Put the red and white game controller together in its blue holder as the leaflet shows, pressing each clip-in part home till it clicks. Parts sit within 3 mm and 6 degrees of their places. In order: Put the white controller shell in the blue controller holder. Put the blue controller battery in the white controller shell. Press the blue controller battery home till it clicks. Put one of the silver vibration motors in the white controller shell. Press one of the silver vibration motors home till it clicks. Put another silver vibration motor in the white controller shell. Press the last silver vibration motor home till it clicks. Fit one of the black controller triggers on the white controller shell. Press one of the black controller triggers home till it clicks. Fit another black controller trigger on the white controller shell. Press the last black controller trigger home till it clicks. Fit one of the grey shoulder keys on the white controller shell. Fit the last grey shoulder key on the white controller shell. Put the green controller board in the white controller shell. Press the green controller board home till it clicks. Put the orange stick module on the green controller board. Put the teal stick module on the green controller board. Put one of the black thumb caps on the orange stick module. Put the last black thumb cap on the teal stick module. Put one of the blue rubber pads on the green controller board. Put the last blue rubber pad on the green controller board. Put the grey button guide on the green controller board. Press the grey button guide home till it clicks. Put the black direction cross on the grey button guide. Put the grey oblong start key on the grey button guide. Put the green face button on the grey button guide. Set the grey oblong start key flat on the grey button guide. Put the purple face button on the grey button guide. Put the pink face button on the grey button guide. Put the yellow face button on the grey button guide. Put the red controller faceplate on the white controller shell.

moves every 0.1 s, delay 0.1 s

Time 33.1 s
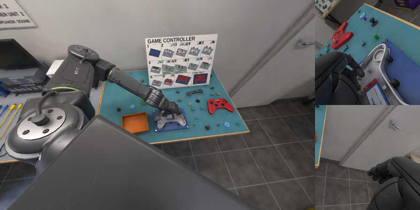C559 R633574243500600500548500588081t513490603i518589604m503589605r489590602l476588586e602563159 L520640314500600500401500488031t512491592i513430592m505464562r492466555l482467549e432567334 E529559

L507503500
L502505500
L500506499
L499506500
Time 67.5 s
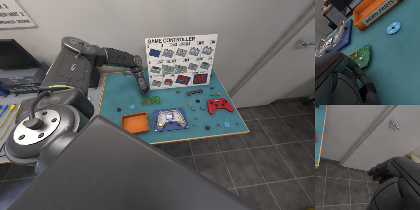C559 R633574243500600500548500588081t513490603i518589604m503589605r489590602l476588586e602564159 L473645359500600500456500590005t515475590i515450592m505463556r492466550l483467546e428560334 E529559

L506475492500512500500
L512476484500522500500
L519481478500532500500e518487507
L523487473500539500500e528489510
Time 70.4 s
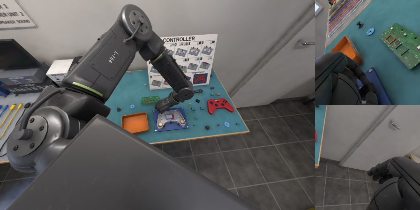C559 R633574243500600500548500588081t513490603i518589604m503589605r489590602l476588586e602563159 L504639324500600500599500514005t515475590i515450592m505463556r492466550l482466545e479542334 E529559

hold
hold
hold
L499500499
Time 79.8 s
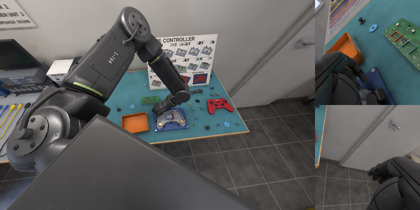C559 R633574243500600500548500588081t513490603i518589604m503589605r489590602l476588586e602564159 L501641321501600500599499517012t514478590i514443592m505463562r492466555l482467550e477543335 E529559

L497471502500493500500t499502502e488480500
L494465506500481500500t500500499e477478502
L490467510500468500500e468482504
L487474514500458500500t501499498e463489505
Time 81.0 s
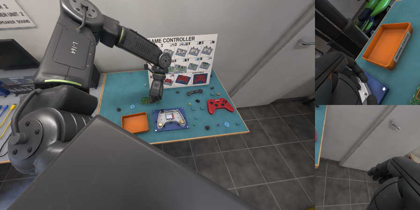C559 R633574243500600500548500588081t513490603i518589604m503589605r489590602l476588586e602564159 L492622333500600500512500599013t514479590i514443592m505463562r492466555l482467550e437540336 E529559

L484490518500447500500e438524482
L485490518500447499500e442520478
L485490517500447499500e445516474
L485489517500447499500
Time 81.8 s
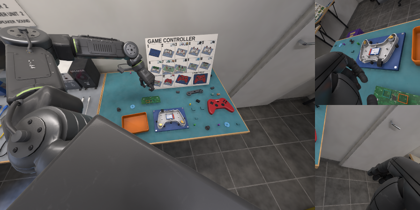C559 R633574243500600500548500588081t513490603i518589604m503589605r489590602l476588586e602563159 L483616346499600501411499545013t514479590i514443592m505463562r492466555l482467550e403549319 E529559

L488492514500455499500
L489495512500462499500
L491499509500469499500
L494504506500478499500
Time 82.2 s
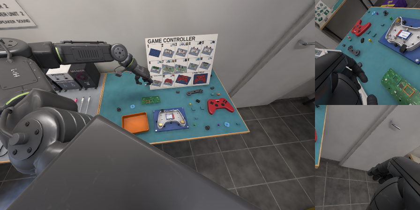C559 R634574243500600500548500588081t513490603i518589604m503589605r489590602l476588586e602563159 L479614351500600500400500497013t514479590i514443592m505463562r492466555l482467550e396551312 E529559

L497506503500486500500
L498506501
hold
hold
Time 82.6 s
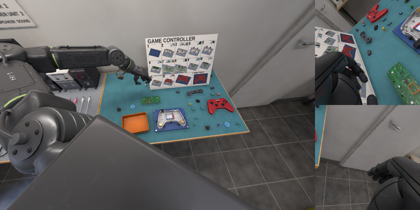C559 R634574243500600500548500588081t513490603i518589604m503589605r489590602l476588586e602563159 L478615352500600500402500481013t514479590i514443592m505463562r492466555l482467550e395552311 E529559

hold
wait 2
R500501499500500501500
R501504499501500502500
R502508498502500503500
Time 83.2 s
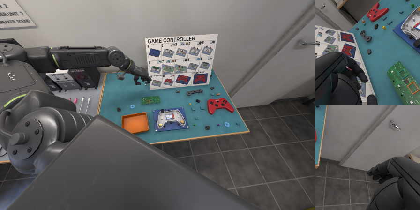C559 R634574243499600500548500588081t513490603i518589604m503589605r489590602l476588586e602563159 L478616352500600500402500481013t514479590i514443592m505463562r492466555l482467550e395552311 E529559

R503513498503499505500e497512500
R504518498504499507500e497518502
R504522501505499509500e497522503
R504528503506498510500e496525504
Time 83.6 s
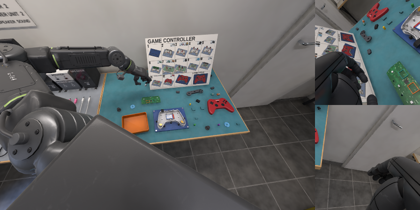C559 R635580243492600504547500588081t513490603i518589604m503589605r489590602l476588586e601568159 L478616352500600500402500481013t514479590i514443592m505463562r492466555l482467550e395552311 E529559

R502532507508497512500e496528506
R500537511509496513500e496533510
R496541518510494514500e496537514
R492545526512493515500e497540520
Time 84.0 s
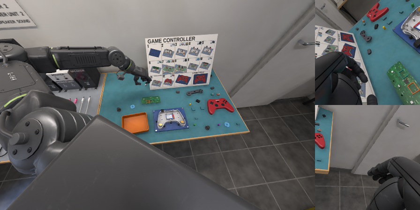C559 R635589246479597511544499590081t513490603i518589604m503590605r489590602l476588586e600578162 L478616352500600500402500481013t514479590i514443592m505463562r492466555l482467550e395552311 E529559

R486547536513491516500e498542525
R479547546514489516500e499543532
R472545556514486516500e500543540
R463542566515484515500e502541548
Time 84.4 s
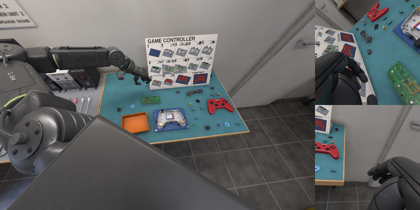C559 R630605259460589521534494594081t513490603i518589604m503590605r489590602l476588586e600592172 L478616352500600500402500481013t514479590i514443592m505463562r492466555l482467550e395552311 E529559

R455537575515481513500e503538556
R445531582515479511500e504532562
R437523587514477508500e505525568
R429515588513476506500e506517573
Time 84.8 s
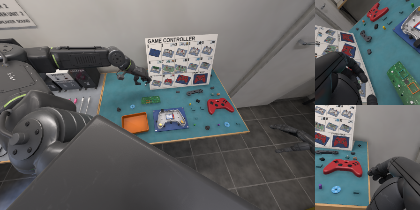C559 R614617284441578523515482597081t513490603i518589604m503590605r489590602l476588586e601603191 L478616352500600500402500481013t514479590i514443592m505463562r492466555l482467550e395552311 E529559

R423508586512474502500e506509576
R420503580511473499500e506500577
R419499573510473494500e505491576 L499499499
R422498564509474491500e505482574
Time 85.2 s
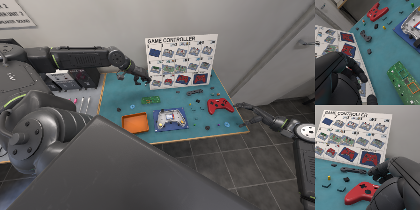C559 R589620311434574513486470594081t513490603i518589604m503590605r489590602l476588586e603604217 L478616352500600500402500481013t514479590i514443592m505463562r492466555l482467550e394552310 E529559

R427498555508475487500e504474571
R436499546507476484500e503467566
R446500538506478481500e501462561
R458502531506480478500e499459555
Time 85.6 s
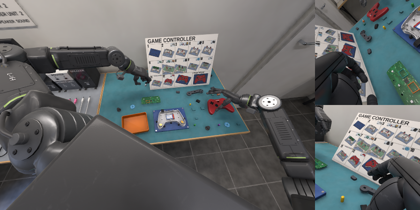C559 R566620329443582501455467583081t513490603i518589604m503590605r489590602l476588586e604595239 L478616351500600500402500481013t514479590i514443592m505463562r492466555l482467550e394552310 E529559

R471504526506483477500e498457549
R483504522505485476500e497456543
R493504519505487477500e496457537
R502502516504489478500e495459531
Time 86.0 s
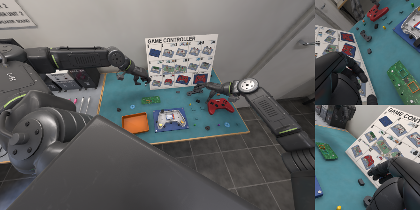C559 R557622338466594496432478570081t513490603i518589604m503590605r489590602l476588586e604581254 L478616351500600500402500481013t514479590i514443592m505463562r492466555l482467550e395552310 E529559

R508501514504491479500e495462525
R512499512503493481500e494466522
R514498510503495483500e495471516
R513497508503496487500e495478513
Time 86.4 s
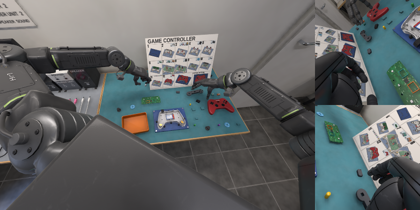C559 R560623343488599498422492562081t513490603i518589604m503590605r489590602l476588586e602569261 L478616351500600500402500481013t514479590i514443592m505463562r492466555l482467550e395552310 E529559

R511497505502497490500e496483509
R507497502
R503498500501499497500
hold
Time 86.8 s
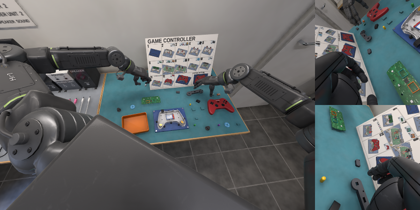C559 R563623345499600499419500559081t513490603i518589604m503590605r489590602l476588586e602565263 L478616351500600500402500481013t514479590i514443592m505463562r492466555l482467550e395552310 E529559

hold
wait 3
R501499498
R501499497
hold
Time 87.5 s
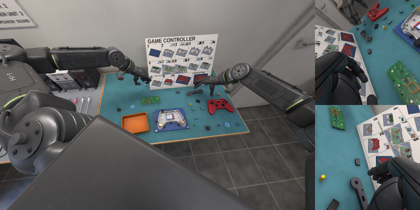C559 R564623345500600500419500559081t513490603i518589604m503590605r489590602l476588586e602565263 L478616351500600500402500481013t514479590i514443592m505463562r492466555l482467550e395552310 E529559

R500499498
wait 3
Ri499500500m500493500r500498500
Ri497500500m500475495r500479500l501492504
Ri496500500m501455478r501454487l503466504
